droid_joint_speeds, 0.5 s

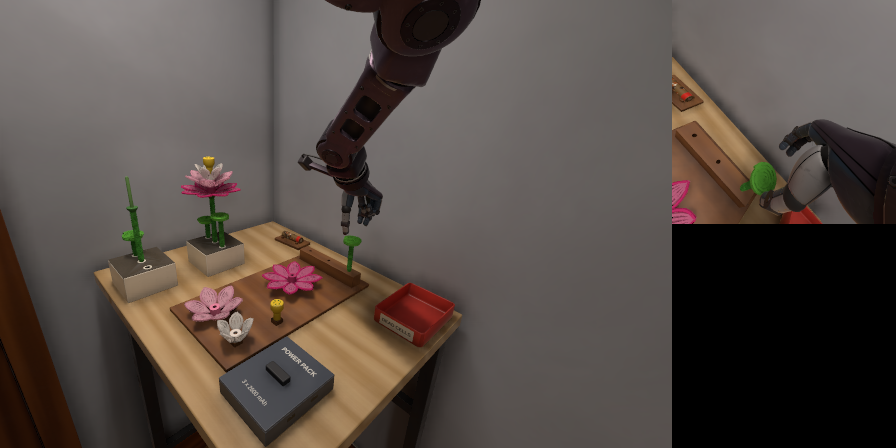R joints 73 63 -114 85 32 -42 97, 502 -409 145, 0 0 -100, 84 -55 0, 54, tips 12 6 104, 20 73 105, 5 72 105, -8 33 55, -18 32 50. Torso joints 823. Base. Camera -127 -368 402, 92 0 -38, 3 -100 7

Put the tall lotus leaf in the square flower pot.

[-0.17, -0.09, 0.04, -0.15, -0.11, 0.08, 0.13, 0.47, 0.000, 0.012, 0.000, 0.000, -0.012, 0.000, 0.000, -0.011, 0.000, 0.000, 0.000, 0.000, 0.000, 0.000, 0.000, 0.000, 0.000, 0.000, 0.000]
